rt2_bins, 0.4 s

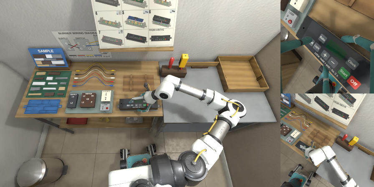R 461 -37 64, 16 55 -82, -4 -82 -57, 80, tips 0 -47 200, 41 20 200, -42 20 200. Camera 105 -17 954, 43 -6 -90, -15 -99 0

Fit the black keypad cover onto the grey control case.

0 127 127 123 129 128 128 160 128 128 128 128 128 128 128 128 128
